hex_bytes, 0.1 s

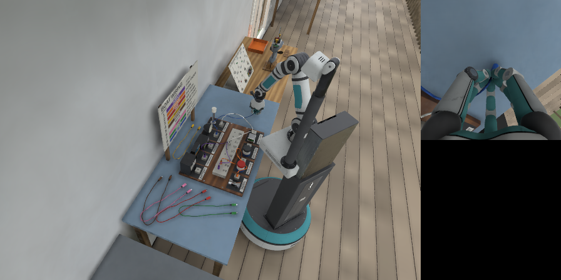R 402 1347 1467, 4 98 20, 87 6 -49, 8, tips 0 -12 146, 11 -4 147, 7 9 146, -7 10 147, -12 -4 147. Base. Camera 2196, 3 76 65, 100 -4 0

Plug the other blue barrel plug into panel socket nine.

8018017FB7F57E57FFFFF8007D482F8437E582E82A8398397D784582D7C77E582D800800800
